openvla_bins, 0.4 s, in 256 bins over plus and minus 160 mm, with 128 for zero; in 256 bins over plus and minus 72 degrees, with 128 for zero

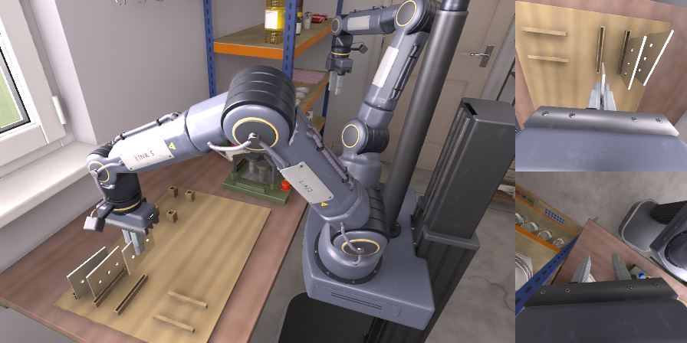R 295 -314 1177, -2 84 54, 29 52 -80, 40. L -269 169 686, -2 84 54, -95 -18 25, 3. Base. Camera 1482, 2 -84 -54

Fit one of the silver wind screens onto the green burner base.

128 128 128 128 128 128 93 157 81 176 128 129 129 0 128 128 128
